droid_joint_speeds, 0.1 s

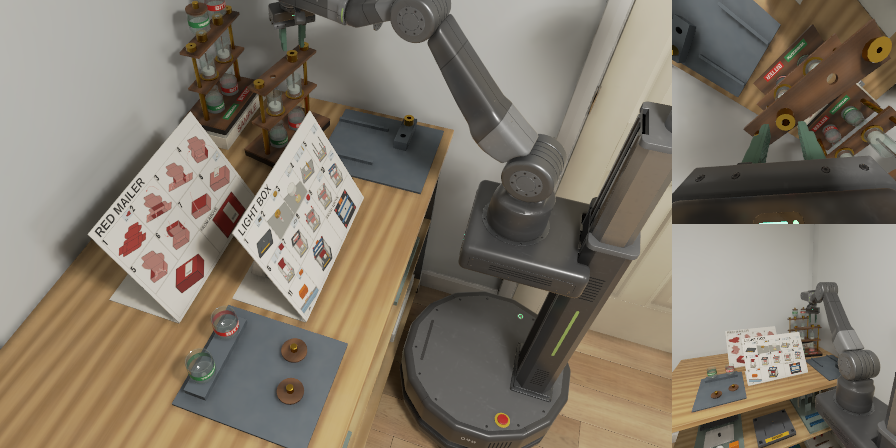R joints 10 53 32 -5 88 39, 738 -209 309, 9 -10 -99, 76 65 0, 38. Torso joints 534. Base. Camera 162 1042 1165, 22 -61 -76, -94 -34 0

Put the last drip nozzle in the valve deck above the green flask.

[0.04, -0.61, 0.94, 0.08, -0.27, -0.23, 0.66, -0.001, 0.000, 0.000, 0.00]
